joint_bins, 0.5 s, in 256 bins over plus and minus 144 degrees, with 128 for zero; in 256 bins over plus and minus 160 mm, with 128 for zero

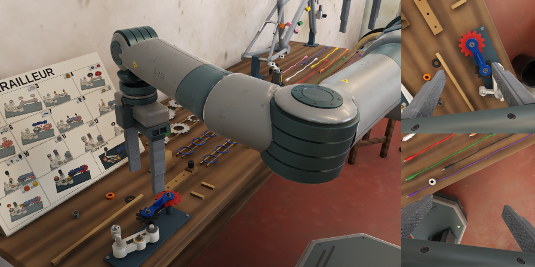R joints 123 94 -92 130 -71 115 -106, 326 -500 1009, 0 0 -100, -56 -83 0, 128. L joints 66 87 -59 104 90 -97 -93, 451 603 893, 0 0 -100, -94 34 0, 85. Torso joints 603. Base. Camera 3 1075 1323, 49 -74 -46, -83 -56 0

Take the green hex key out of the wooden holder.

128 128 128 128 128 128 128 255 136 119 125 129 128 123 182 169 128 128 128 128
